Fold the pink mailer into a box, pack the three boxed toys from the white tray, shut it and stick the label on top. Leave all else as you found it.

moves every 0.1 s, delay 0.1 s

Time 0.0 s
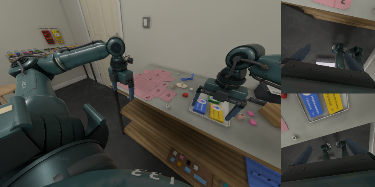C537 R571575316499600500577501436110e603531248 L479573343500600500577500436110e408536325 E540537

hold
R500498500 L500498500
R500491500e500491500 L500491500e500491500
R500482500e500482500 L500482500e500482500
R500475500e500476500 L500475500e500477500
R500473500e499475500 L500473500e501476501
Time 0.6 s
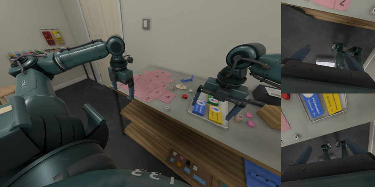C537 R571574316499600500577501436110e603530248 L479572343500600500577500436110e408535325 E540537

R500476500e499477500 L500476500e500477501
R500478500e500479500 L500478500e500478500
R500480500e500480500 L500480500e500479500
R500481500e500480500 L500481500e500480500
R500486500e501483500 L500486500e499482499
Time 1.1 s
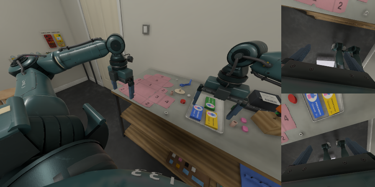C537 R571573317499600500577501436110e603530248 L479571343500600500577500436110e409535325 E540537

R500493500e501490500 L500493500e499489499
hold
hold
hold
hold
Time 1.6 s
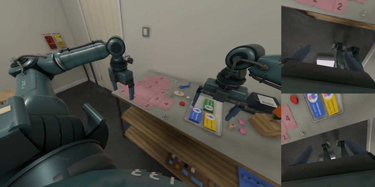C537 R571575316499600500577501436110e603531248 L479573343500600500577500436110e408536325 E540537

hold
L500500500 B502502501
B504506502
B508511503
B511516504
B514520505
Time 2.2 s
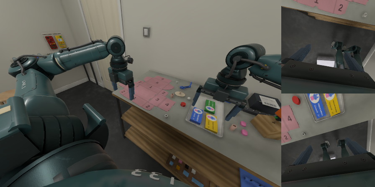C537 R571575317499600500577501436110e603531250 L479573343500600500577500436110e408536326 E540537

B516524506
B519528507
B521531509
B523534510
B524535510
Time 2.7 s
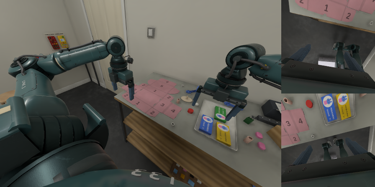C537 R571575317499600500577501436110e602531251 L479573343500600500577500436110e407536327 E540537

B526537510
B526538510
B526539510
B526539510
B527539511
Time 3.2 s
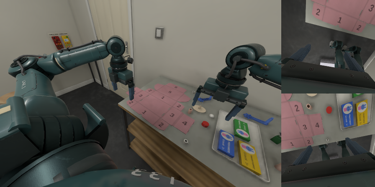C537 R571575317499600500577501436110e602531251 L479573343500600500577500436110e407536327 E540537

B526537510
B524535510
B522533509
B521530508
B519527507
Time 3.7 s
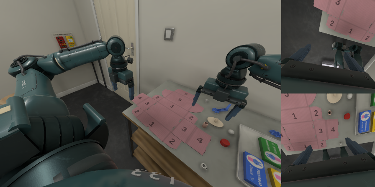C537 R571575317499600500577501436110e603531250 L479573343500600500577500436110e408536327 E540537

B517524507
B513520506
B511516504
B507511502
B504506501
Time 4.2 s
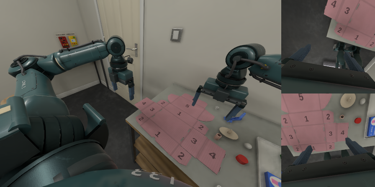C537 R571575316499600500577501436110e603531249 L479573343500600500577500436110e408536326 E540537

hold
hold
hold
hold
hold
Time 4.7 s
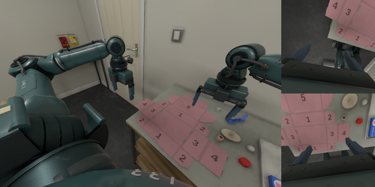C537 R571575317499600500577501436110e603531248 L479573343500600500577500436110e408536325 E540537

E495501
E474504
E442508
E409513
E386516
E381517
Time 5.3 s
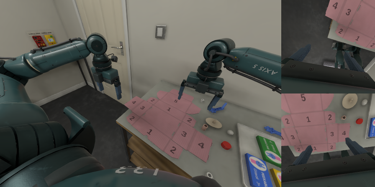C539 R547574331499600500590501457110e595530273 L451572334500600500590500457110e387535300 E526539

E395515
E426511
hold
hold
hold
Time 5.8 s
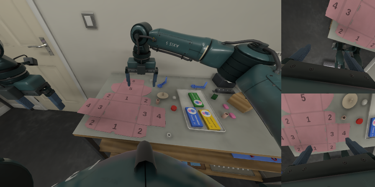C543 R498572342499600500600501500110e566528310 L410571303500600500600500500110e367533244 E501543

hold
hold
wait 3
R498500499499501501500
R494501497498503503500
R490502495497505505500e500499500
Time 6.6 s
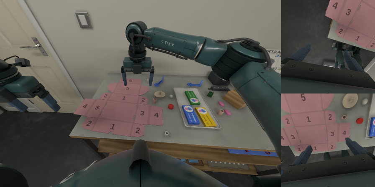C543 R496572341497600498600503499110e565529310 L409571302500600500600500501110e367533243 E500543

R486502493496507507500e502497499
R482502491495510508500e501497499
R479501488493513510500e500499500
R475500486491515512500e501500500
R472499485489517513500e500499500
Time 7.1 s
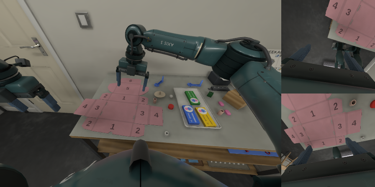C543 R486573336480597490596517478110e566528310 L409571302500600500600500501110e367533243 E500543

R469497484486520514500e500499500
R466493483483523515500e502496499
R465489484480526515500e502496499
R464485486476529515500e501499500
R463482489472531515500e501500500
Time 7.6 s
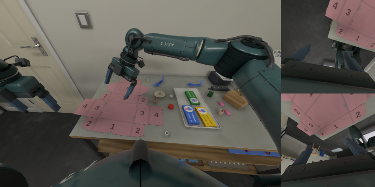C543 R468569328448582476570524433110e566526310 L409571302500600500600500501110e367533243 E500543

R464479493469533514500e500498500
R465475499465536513500e502497499
R467474506461538513500e502497499
R471473514457539513500e502496499
R476473523454540513500e503497499
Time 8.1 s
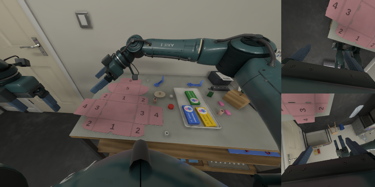C543 R450556329415548478511475404110e566524309 L409570302500600500600500501110e367533243 E500543

R481476532451541512500e501499500
R487481541447542513500e500499500
R494486547445542514500e500496499
R502493549445541514500e499495499
R508501549446540515500e498495499
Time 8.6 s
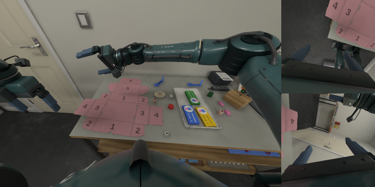C543 R445547350404522517474406476110e566523309 L409571302500600500600500501110e367533243 E500543

R513508547448539515500e497496499
R517515542450538515500e496496499
R520519534451537515500e495495499
R521523527454536515500e494494499
R522527519456535513500
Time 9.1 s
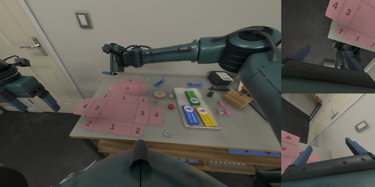C543 R454555370424532556517427566110e563520309 L409571302500600500600500501110e367533243 E500543

R522531511458534512500e491494499
R522533502459534511500e491495499
R522533496461534509500e491496499
R522532489464532507500e492493498
R522531484465532506500e492494498
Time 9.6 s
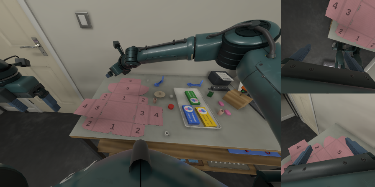C543 R466572371452565559572490569110e559517308 L409571302500600500600500501110e367533243 E500543

R523528481467531504500e493496499
R523525479470530501500e494497499
R524521479473528499500e494496499
R526516481475526497500e496497499
R528511486477523496500e498498499
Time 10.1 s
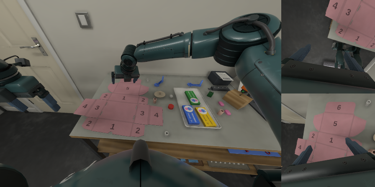C543 R479584361477590537597516519110e557515307 L409571302500600500600500501110e367533243 E500543

R531506491479520495500e500499500
R534500497481516494500e502500500
R535495503484511494500e504501500
R533493507488507496500e505502501
R529492509491504497500e505501500
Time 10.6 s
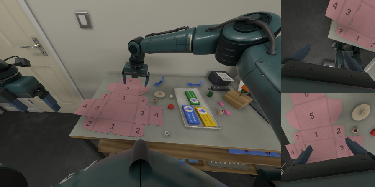C543 R496584359492599510599509489110e558515307 L409571302500600500600500501110e367533243 E500543

R524493508493503498500e504501500
R519494507495501499500e503500500
R515495506497501499500e503501500
R511496504498501499500e502501500
R506498502498500500500
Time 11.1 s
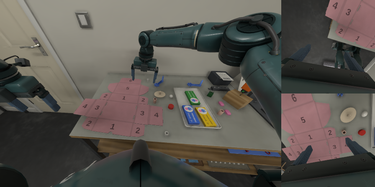C543 R505581363495600502599506486110e560516307 L409570302500600500600500501110e367533243 E500543

R503499501
hold
R500500500
hold
R500501500500500500466 L500500501500500500466
R500514500 L505506513500501500500
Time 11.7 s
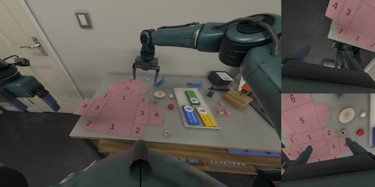C543 R506580363494600501599506486107e560516308 L409570302500600500600500501104e367533243 E500543

R500533500 L512514531500502499500
R501547501500500499500 L516519544500502499500
R501550501e497523506 L517520547500503499500
R500547499e496522505 L518519546500503499500
R500544499e496521504 L518519546500503498500e522483543
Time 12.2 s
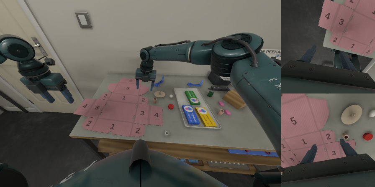C543 R506602363495600501599505486076e560527310 L417579322501600499600499496076e374522262 E500543

R500539500e496521503 L518520547e524489542
R500533501e496518502 L517520547501502499500e526495541
R500527500 L517520546501503499500e528499540
R500521500 L518519546501503498500
R500516500 L517519546501503498500
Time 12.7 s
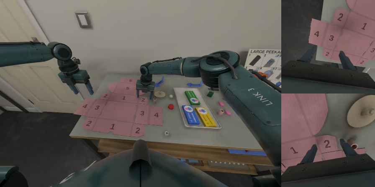C543 R506619363495600501599505486076e557536311 L425590347503600499600497492076e388520284 E500543

R500514500 L517519547500503499500
R500509500 L517520547500503499500
L518522546501503499500
L515529539501502499500e537524527
L511537529501501499500e532526521
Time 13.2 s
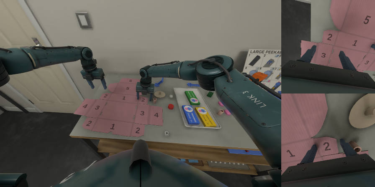C543 R507621363497600501599503485076e556538312 L434601370505600499599495486076e408530302 E500543

L505540518e522525513
L502538508e513522508
L500532502
L500526501500500500500
L500520501
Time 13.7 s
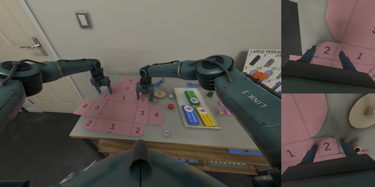C543 R507621363497600501599503485076e556538312 L435618374505600499599495486076e415541306 E500543

L500516501
L500511500
hold
hold
R497505501 L501506499
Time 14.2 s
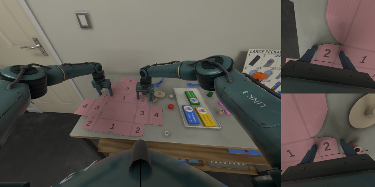C543 R506621364497600501599504486076e556538312 L435621375503600500599497486076e416543307 E500543

R494503502 L503503498
R491502503 L506503497
R489502502 L509502497
R492500501 L509500498
R494497501 L507498498
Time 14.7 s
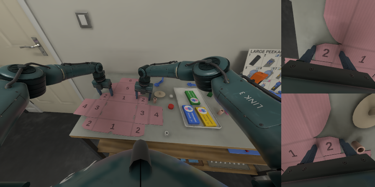C543 R504621364497600501599503485077e554539311 L436621374503600500599497486077e416542306 E500543

R495495500 L506495498
R495493500 L506493499
R494491500 L506492499
R494490500 L507491499
R492488500 L508488499
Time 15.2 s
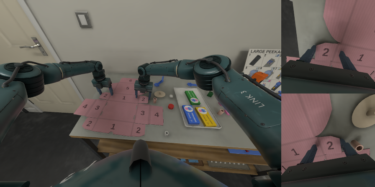C543 R504618364497600501599503486077e554537311 L437618373503600499599497486077e415540306 E500543

R492489500 L508489498
R498499499 L503500499e500499500
R504512498 L497513500e501505501
R503517499 L497517500
R500513500 L500514500
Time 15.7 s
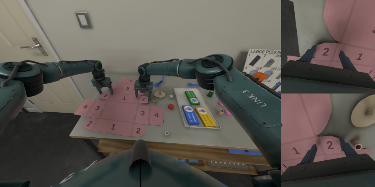C543 R504620364496600501599504486076e555538311 L436620373504600499599495486076e415541306 E500543

R497506500 L503506500
R495501500 L505501499
R495496501 L505497499
R494492500e497494500 L505493499
R494488500e497490500 L506489499
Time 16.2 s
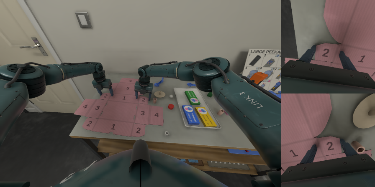C543 R504620364497600501599503485077e554538311 L437620373504600499599496486077e415541306 E500543

R493486500 L507487499
R491485500501500504500 L509485498499501496500
R489484501501500506500 L511485498499501494500
R486483501501500507500 L514483498499501493500
R483483502501500508483 L517483497499500492483
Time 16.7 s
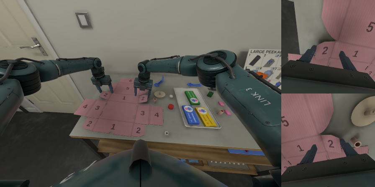C543 R502612364492600502599508485077e555534311 L439612373508600499599492486077e413537305 E500543

R481486502501500509500 L519486497498500491500
R480489502501500510468 L519490497498501491468
R478495502501499508500 L522496496498501492500
R477502503500499506479 L522502496498501494479e502499500
R476508503500500507500 L524508495498501492500
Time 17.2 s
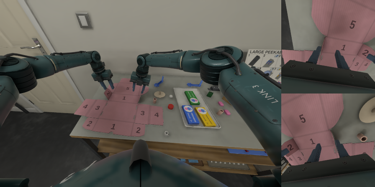C543 R493604366481598503597519486038e554532312 L448604373519598498597481486038e413535305 E500543

R476514503501500510500 L524513495497500490500
R477519503502500512500 L521519496497500488500
R480525503502500513500e504519501 L519524496497500487500
R483521504502500515500 L517520498498500485500
R487515502502500515500 L512515498498500485500
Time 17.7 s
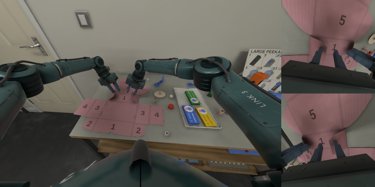C543 R482612367461592506591539486036e554541311 L459612370539592494591460486036e414543305 E500543

R492514501502500514500 L508514499498500486500
R496511500502500510500 L504510500498500490500
R503496499500500499500 L497496500500500501500
R510482498498500488500 L490482501502500512500
R518477498498500482500 L481477502503500518500
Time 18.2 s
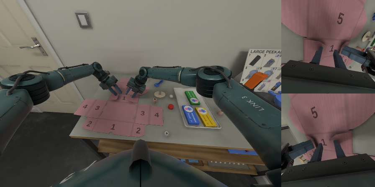C543 R482612367456589507589545487036e557542311 L459612370545589493588455487036e413545304 E500543

R524482496497500481500e494484501 L476482503503500519500e501471501
R528489496497500481500e490478499 L473490504503500519500
R528495496498500482500e489477498 L472495502503500518500
R521501497502500487500 L476497486504500514500
R512507498506500492500 L483497469505500509524
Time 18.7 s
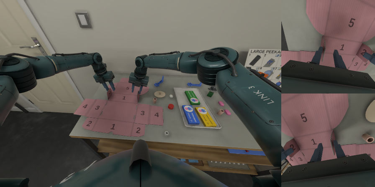C543 R495607365485599505598515486036e554531311 L446606369514599499598486485036e410533303 E500543

R509510499509501494500 L488498458506501506500
R507510498510501494464 L489498456507504505500e464480472
R506508498508500495500 L491499457508508505500
R503504499 L494499458508512504500
L496499460508515504500e471502473
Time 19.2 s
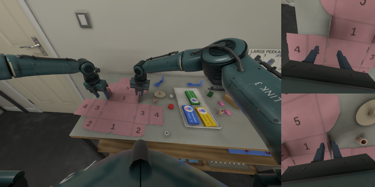C543 R498611364494598519599508487015e555527310 L441605348506599513597498474060e392524289 E500543

L496498462508516504500
L496498462509516504500
L496499462509515504500
R499495501499500499500 L497499463509515504500e478513470
R497487503497500496500 L496498463509515505500e478515468
